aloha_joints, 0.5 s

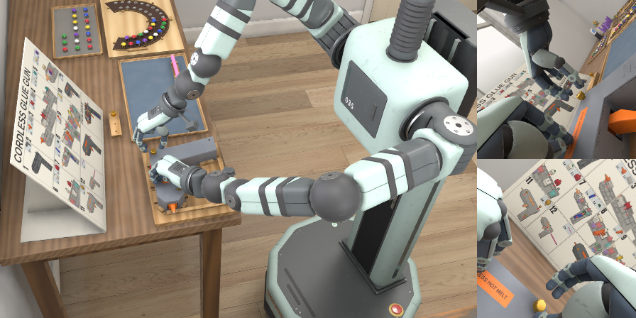R joints 137 6 11 107 22 6 13, 560 -218 82, 0 1 -100, 95 -30 -1, 27, tips 12 19 105, 20 59 105, 6 59 106, -8 34 55. L joints 96 11 53 81 -11 5 -77, 568 -130 62, 25 -45 -86, -40 76 -51, 0, tips 11 -40 102, 18 -40 105, 3 -42 105, -11 -42 102. Torso joints 666. Base. Camera 834 740 1096, -32 -60 -73, -90 43 4
[1.675, 0.192, 0.928, 1.422, -0.193, 0.091, -1.340, 0.00, 0.011, -0.040, 0.102, 0.018, -0.040, 0.105, 0.003, -0.042, 0.105, -0.011, -0.042, 0.102, 2.387, 0.110, 0.199, 1.866, 0.388, 0.101, 0.224, 0.33, 0.012, 0.019, 0.105, 0.020, 0.059, 0.105, 0.006, 0.059, 0.106, -0.008, 0.034, 0.055, 0.666, 0.000, 0.000, 0.000]

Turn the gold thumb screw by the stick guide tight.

[1.658, 0.182, 0.922, 1.401, -0.185, 0.079, -1.338, 0.00, 0.013, -0.041, 0.102, 0.018, -0.036, 0.104, 0.003, -0.039, 0.104, -0.011, -0.042, 0.102, 2.326, 0.368, 0.014, 1.673, -0.304, -0.257, -0.893, 0.33, 0.012, 0.019, 0.105, 0.020, 0.059, 0.105, 0.005, 0.059, 0.105, -0.008, 0.034, 0.055, 0.665, 0.000, 0.000, 0.001]
